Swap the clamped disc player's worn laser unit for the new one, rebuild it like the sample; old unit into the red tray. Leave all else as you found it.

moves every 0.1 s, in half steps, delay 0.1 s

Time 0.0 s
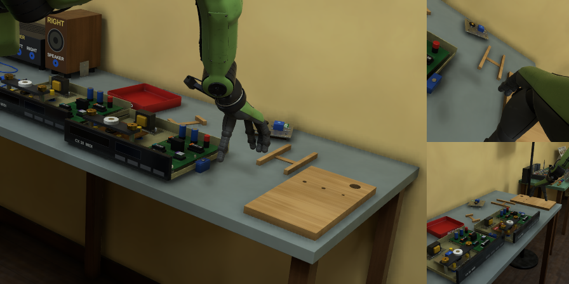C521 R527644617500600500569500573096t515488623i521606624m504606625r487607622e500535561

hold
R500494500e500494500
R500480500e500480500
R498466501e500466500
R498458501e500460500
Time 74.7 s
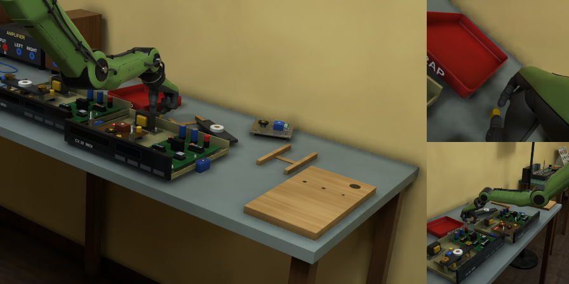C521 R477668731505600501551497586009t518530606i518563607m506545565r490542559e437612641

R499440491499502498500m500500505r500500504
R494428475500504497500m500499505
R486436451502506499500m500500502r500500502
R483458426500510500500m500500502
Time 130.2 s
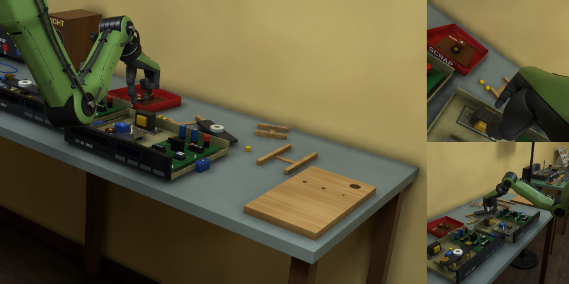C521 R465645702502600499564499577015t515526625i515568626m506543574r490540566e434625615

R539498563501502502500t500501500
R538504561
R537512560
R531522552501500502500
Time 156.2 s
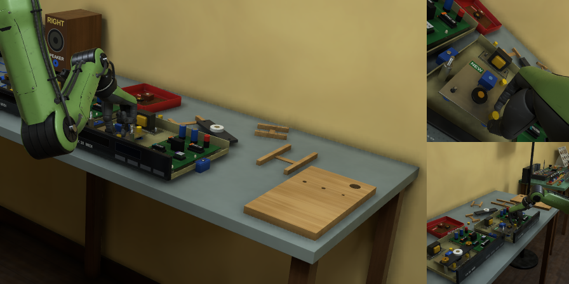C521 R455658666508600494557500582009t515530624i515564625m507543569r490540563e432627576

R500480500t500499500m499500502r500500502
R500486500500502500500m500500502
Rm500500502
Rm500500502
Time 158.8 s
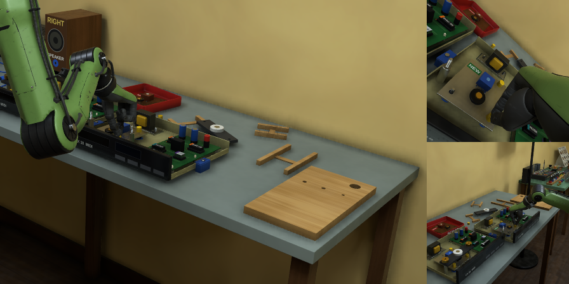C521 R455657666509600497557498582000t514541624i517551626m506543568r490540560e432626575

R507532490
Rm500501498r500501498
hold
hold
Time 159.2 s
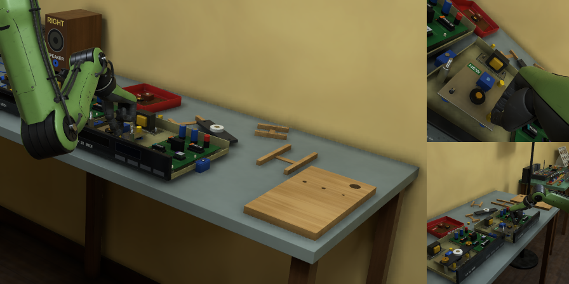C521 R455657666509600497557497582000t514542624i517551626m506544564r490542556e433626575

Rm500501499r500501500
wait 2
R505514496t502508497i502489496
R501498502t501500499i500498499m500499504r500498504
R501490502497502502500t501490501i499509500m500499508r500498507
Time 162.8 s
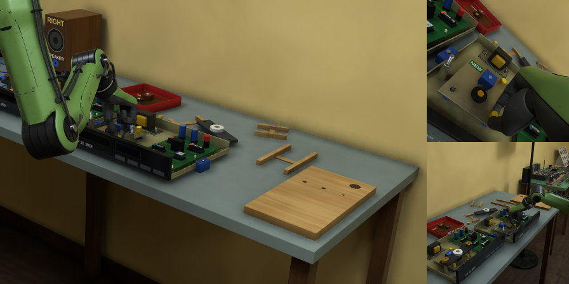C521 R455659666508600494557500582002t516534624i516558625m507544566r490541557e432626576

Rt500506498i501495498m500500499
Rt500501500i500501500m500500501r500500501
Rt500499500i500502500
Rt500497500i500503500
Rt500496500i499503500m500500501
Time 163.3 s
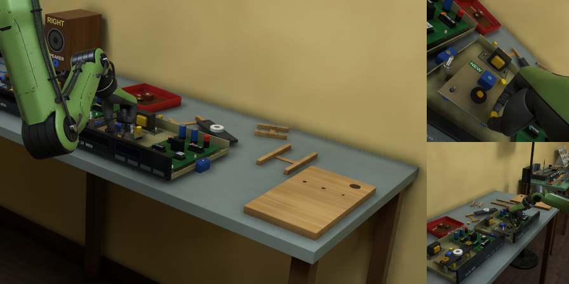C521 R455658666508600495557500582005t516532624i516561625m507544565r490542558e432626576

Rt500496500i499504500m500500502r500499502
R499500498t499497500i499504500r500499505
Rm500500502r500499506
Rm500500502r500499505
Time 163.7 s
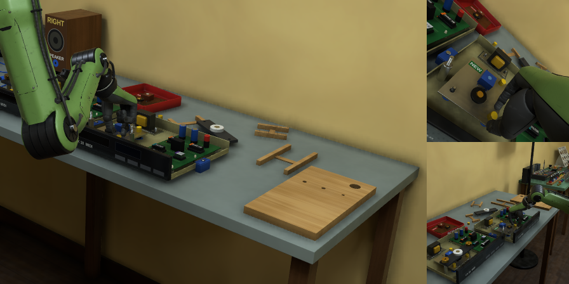C521 R455658666508600495557500582011t516528624i515565625m507544567r490540562e432626576

Rm500500502r500500503
R500496500m500500502r500500502
R500488500m500500502
R500478500499500498500m500500502
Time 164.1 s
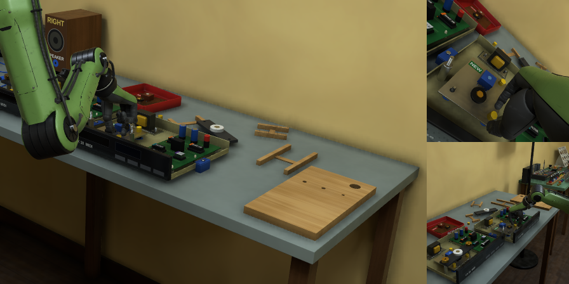C521 R455657666508600495557500582012t515528624i515566625m507543570r490540565e432626576

R500470500500500497500m500500502
R500464503500500497500m499500502
R500458507m499500502
R507460527500502497500m500500502
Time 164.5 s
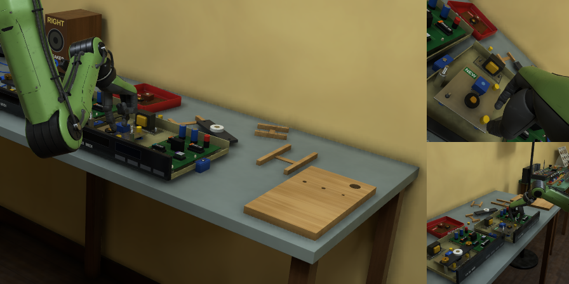C521 R455649666510599495557498582012t515528624i515566625m506543572r490540566e434626579

R518468554500504500500m500500502
R525480574501504502500
R528490584502504503500
R529496586502502503500
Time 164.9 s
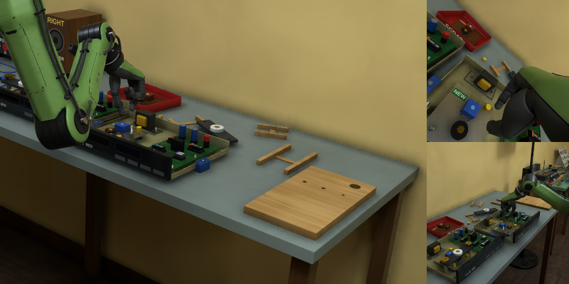C521 R459645679510599495559498581011t515528624i515566625m506543574r490540566e435628592

R529498586504502505500
R529500586504502505500
R529500586504500505500
R529500586504500505500
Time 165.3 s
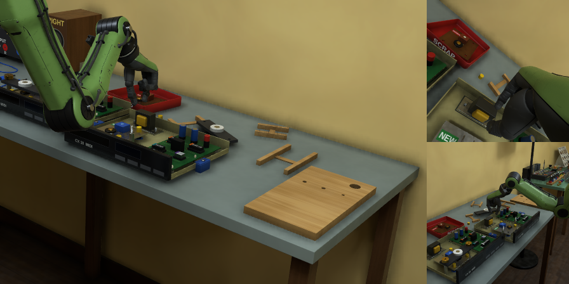C521 R466645700505600497560499580011t515528624i515566625m506543574r490540566e435625615

R529500586504500505500
R529500586504500505500
R529504583504500505500
R526516575505500504500
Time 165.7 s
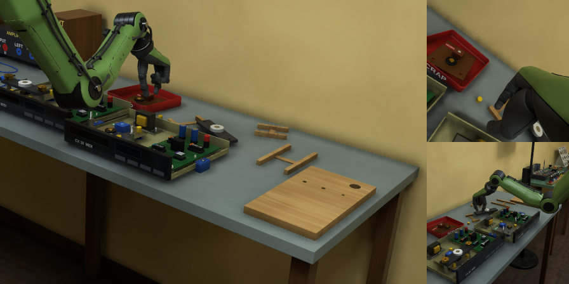C521 R472645719501600498560501580011t515528624i515566625m506543574r490540566e436617633

R520534557504498502500
R513542535
R506542515
R502532503
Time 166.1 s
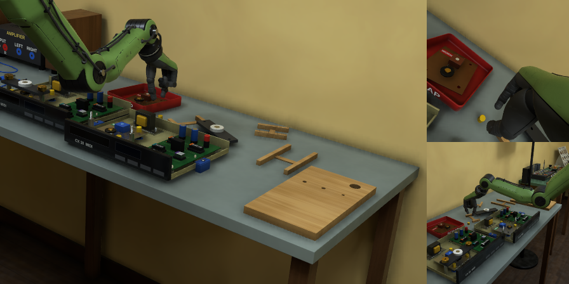C521 R475653729500600500559500581011t515528624i515566625m506543574r490540566e436613640

R500516497502500499500
hold
R500500500500500500500
R500500500
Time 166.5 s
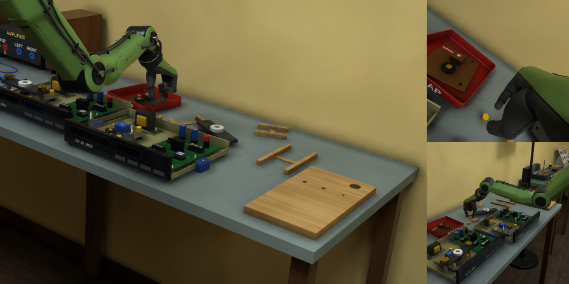C521 R475655728500600500559500581011t515528624i515566625m506543574r490540566e436613639

hold
R502510503
R508532511500498500500
R509544516
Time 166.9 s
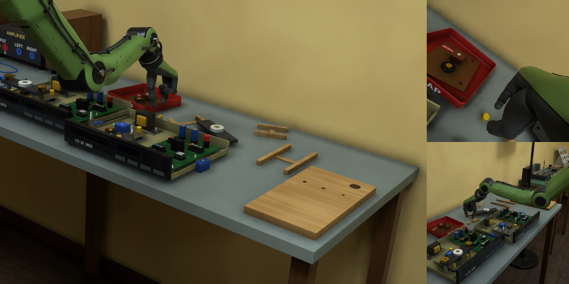C521 R476658729500600500559500581011t515528624i515566625m506543574r490540566e436612640

R506542511500498500500
R504532505
R501524502
R500516500
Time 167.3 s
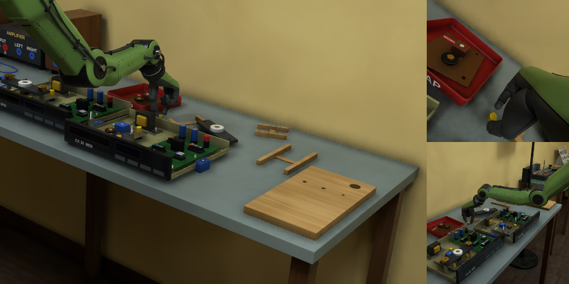C521 R476666731500600500558500582011t515528624i515566625m506543574r490540566e436611643

hold
hold
R499500498
hold
hold
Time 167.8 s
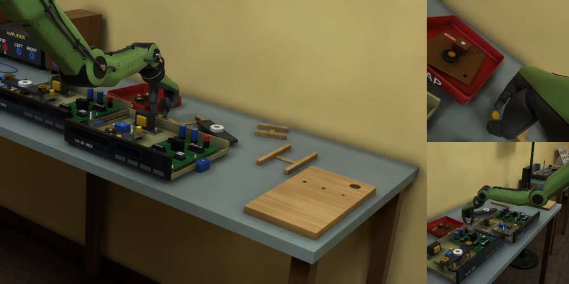C521 R476667731500600500558500582011t515528624i515566625m506543574r490540566e436611643

Rt500505500i500496500
hold
Rt500505500i500495500
Rt499505500i500495500
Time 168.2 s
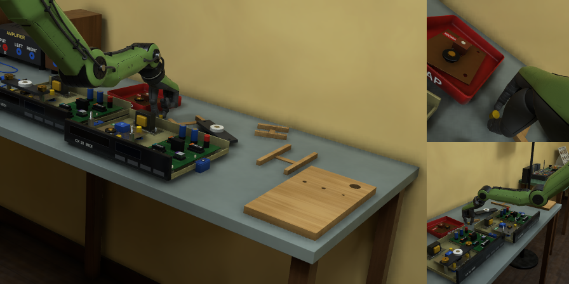C521 R476667731500600500558500582006t515532625i515563625m506543574r490540566e436611642

Ri500495500
Rt500501500i500498500
Rt501504498i501495498
Rt502509497i502491497m500500497r500500498
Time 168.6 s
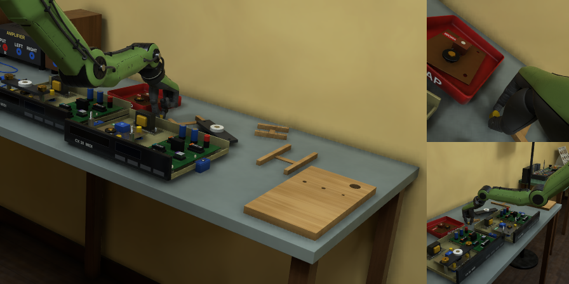C521 R476667731500600500558500582003t515534625i516560626m506543574r490540566e436611643

Rt502512496i502489496r500500497
Rt501512496m500500497r500500497
R500494500m500500497r500500497
R500486500m500500497r500500497
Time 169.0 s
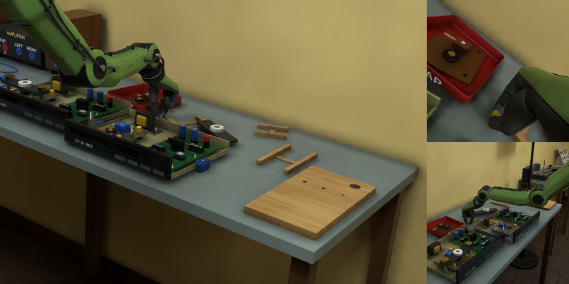C521 R476667731500600500558500582001t515535624i516559625m506543571r490540563e436611642

R500472500499498498500t501511497m500500497r500500497
R500456500
R495436496499500498500m500500497r500501497
R488420487
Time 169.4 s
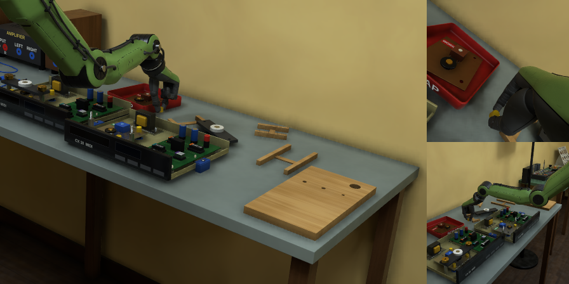C521 R476657731501600499557500582001t515535624i516559625m506544567r490541559e436611642

R474424465
R457446439500500500500m500500497r500501499
R446470423
R440490415500498500500
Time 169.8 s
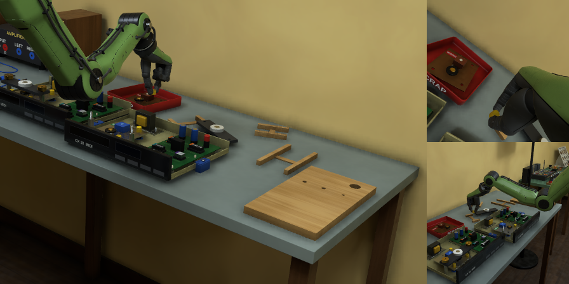C521 R468644719502600500558499582001t515535624i516559625m506544564r490542557e434619631

R437500415498496501500m500501499r499501499
R437502415498496501500
R435502416500496503500
R435504416500494503500
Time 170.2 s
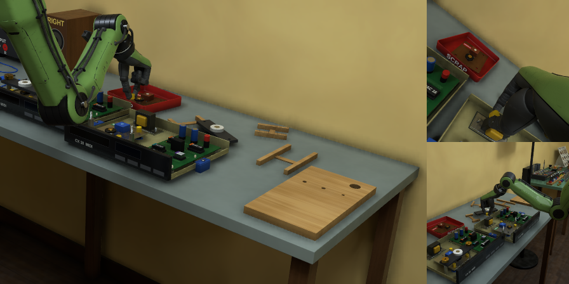C521 R457644702502600500555499583002t515535624i516559625m506545563r489543556e430626618

R437504415498492501500
R437504415498490501500
R444514425498490501500
R455528443498492501500
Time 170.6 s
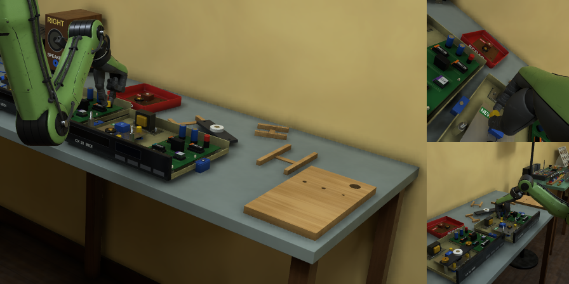C521 R443645684501600500550499587002t515535624i516559625m506545563r489543556e423631600

R472536466498494501500
R488540487500496500500
R497538500500496500500
R498530501
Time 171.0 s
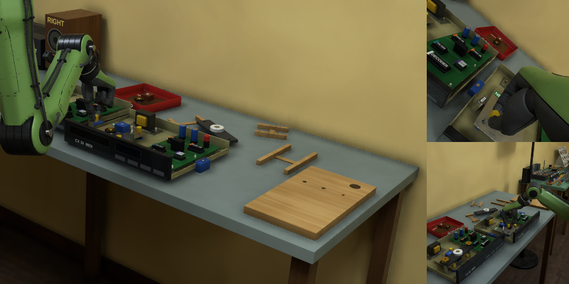C521 R439652677500600500546500589002t515535624i516559625m506545563r489543556e417632588

R498518501
R500508500
hold
R500500500
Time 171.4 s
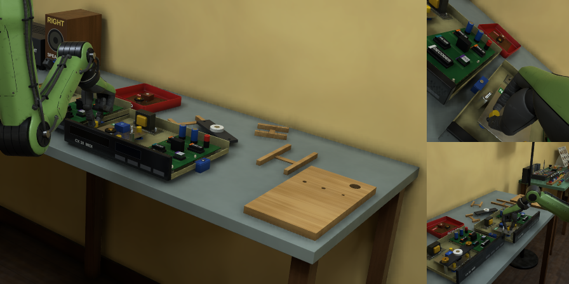C521 R438656677500600500545500589002t515535624i516559625m506545563r489543556e416632587

hold
R500504500
R500510500
R500514500
R500514500
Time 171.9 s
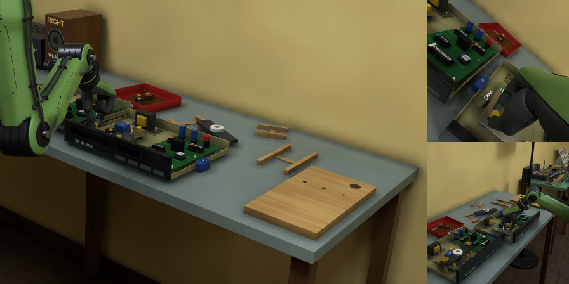C521 R439657677500600500545500589002t515535624i516559625m506545563r489543556e416632586

R499510498
R499504498500500500500
hold
hold
Rt501506498i500495498
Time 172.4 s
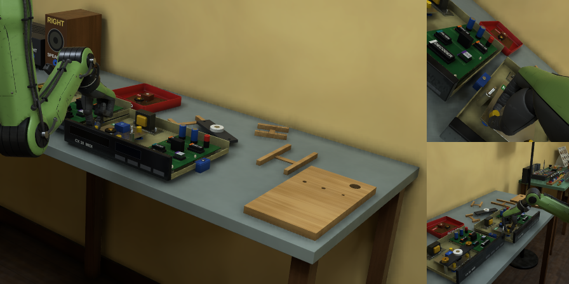C521 R438659677500600500545500589002t515535624i516559625m506545563r489543556e416632586

Rt500499500i500499500
Rt500498500i500501500
Rt500497500i500502500
Rt500497500i500503500
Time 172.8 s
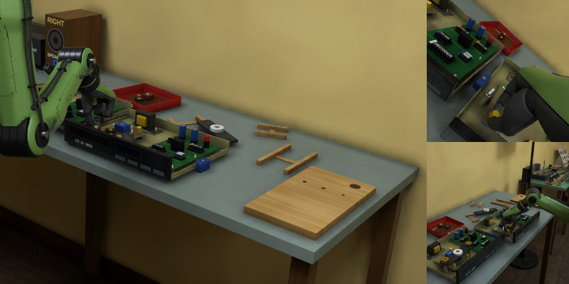C521 R438659677500600500545500589004t515534624i516561626m506545563r489543556e416632586

Ri500503500
Rt500498500i500502500m500499503r500499503
Rt500498500m500500504r500499505
R500496500m500497506r501499505
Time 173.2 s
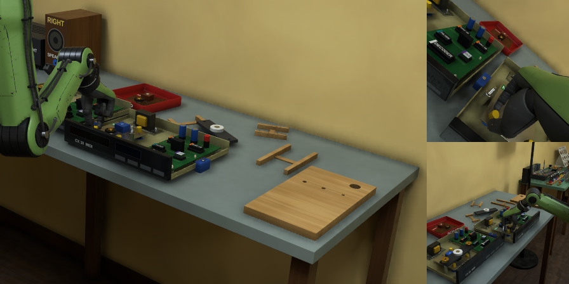C521 R438659677500600500545500589008t515531624i516564625m506544563r489543556e416632586

R498490501i499500500m500499507r501499505
R500484503m500500505r500499505
R500482500m500501504r500499504
R500484500
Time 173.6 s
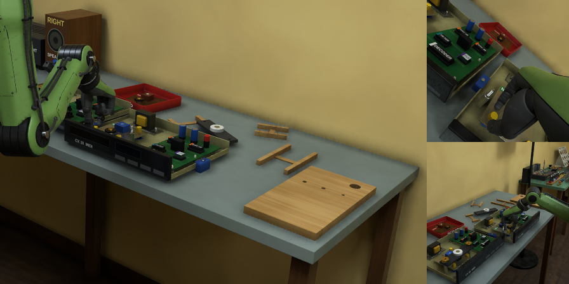C521 R438657677500600500545500589009t515529624i515564625m507543571r490541564e416632587

Rm500500502
hold
hold
Rt500505500i501495500
hold
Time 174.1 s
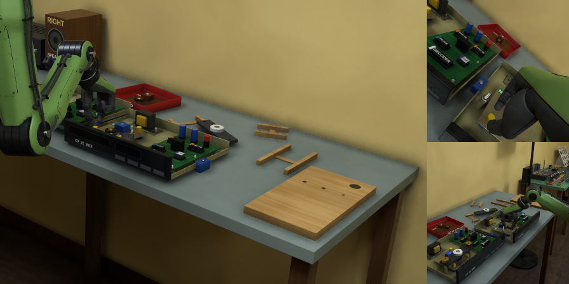C521 R438655677500600500545500589009t515529624i515564625m507543574r490540566e416632587

Ri501495500
Rt500504500i500495500
Rt500504500i500495500
Rt500504500i501494500
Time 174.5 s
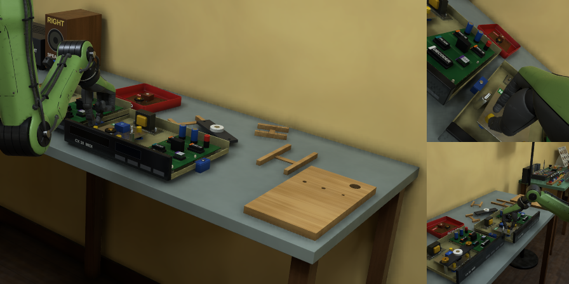C521 R438655677500600500545500589000t515535624i516557626m507543574r490540566e416632587

Rt500504500i501494500
Rt500504500
R500502500t500504500
R501506502t500503499i500496499
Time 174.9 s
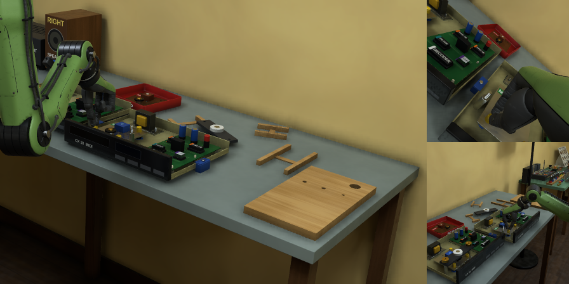C521 R438655677500600500545500589000t515539625i517552626m507543574r490540566e416632587

R503512500t500507497i501491497m500501499r500500499
R502516499t500505498i501494498m500500497r500500497
R502520496m500500497
R502528493t501509498i502491497m500500497r500500497
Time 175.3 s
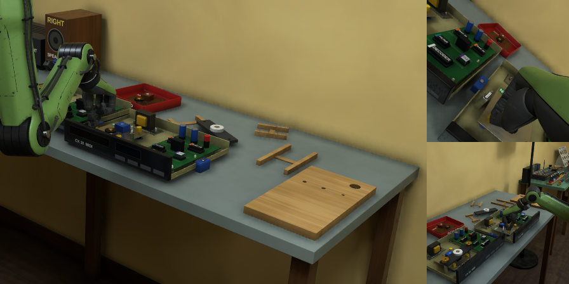C521 R439657677500600501545499589000t515540624i517551625m507543572r490540564e416632586

R502532493t501512496i502488495m500500497r500500497
R502532493m500500497
R502532493i502487495m500500497r500500497
Rm500500497
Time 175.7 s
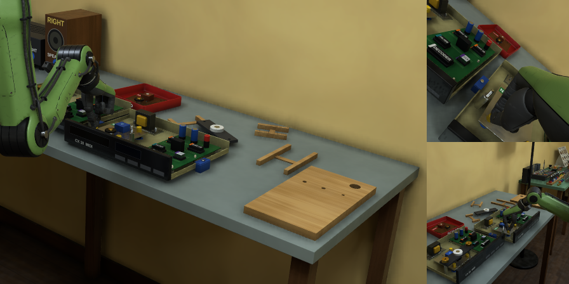C521 R438657677501600502545498589000t515542624i517552626m507543568r490540560e416632585

R503534490m500500497r500501497
R506534491
R504534492494502502500m500501498
Rm500501498r500501499
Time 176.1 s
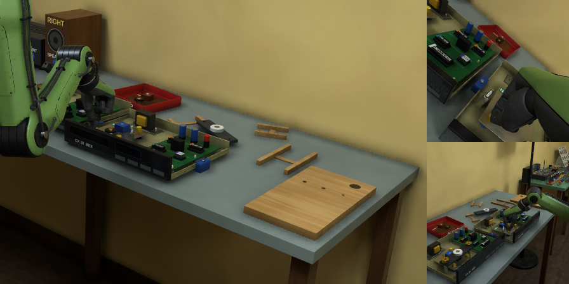C521 R438657677501600503545497589000t515542624i517552626m507543565r490541557e416632585

R505534494494500502500
hold
hold
R502516496m500501500r500501499
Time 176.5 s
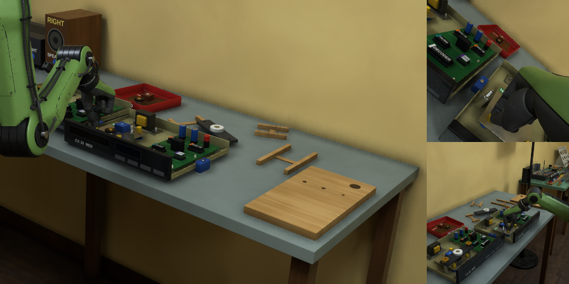C521 R438657677501600503546497589000t515542624i517552626m507544563r490542556e416632585

R500498500t501505498i501493497m500500502r500500502
R501492502t501494500i500504499m500499507r500499505
R499488498t500488501i498512500m500500508r500496507
R499488498500502500500i498513500m500500506r500498507
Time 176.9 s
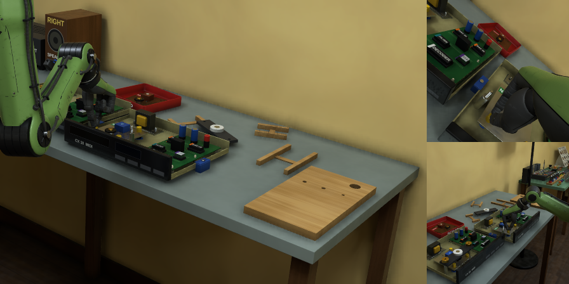C521 R439656677500600500546500589000t515539624i517553625m507544568r490542560e416632587

Rt500492501r500499505
R501500502t500497500m499500502r500501503
R500504500
R499510498m500500502
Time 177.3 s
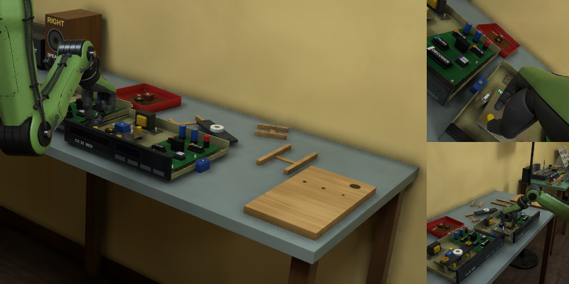C521 R439655677500600500546500589010t515529625i515564625m506544572r490540566e416632587

R499516498500498500500
R500518500m500499501
R501518502
R500512500
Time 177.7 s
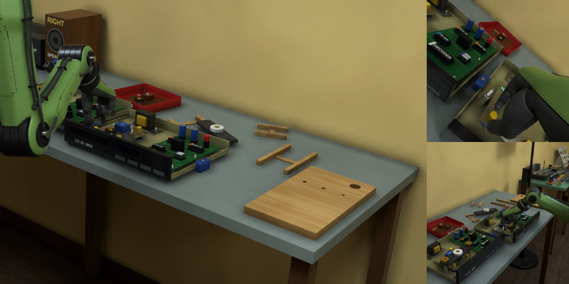C521 R439659677500600500546500589010t515529624i515565625m506544574r490540566e416632586

hold
hold
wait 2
Rt500504500i500497500
Rt500505500i500496500
